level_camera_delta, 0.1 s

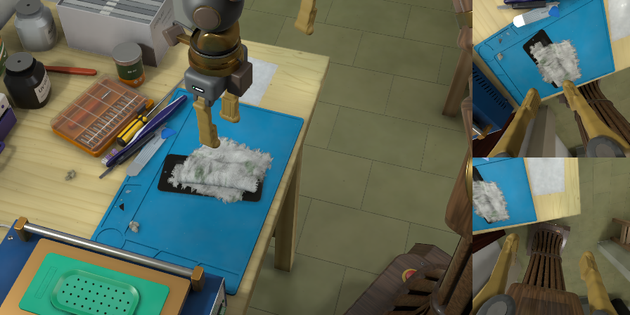R 119 627 772, 0 100 0, 69 0 72, 100. L -44 694 602, -1 100 -4, 50 4 86, 39. Camera 1584, -2 79 62, 100 3 0

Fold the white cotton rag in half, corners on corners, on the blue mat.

R500500500500500500500 L513544545500490501500
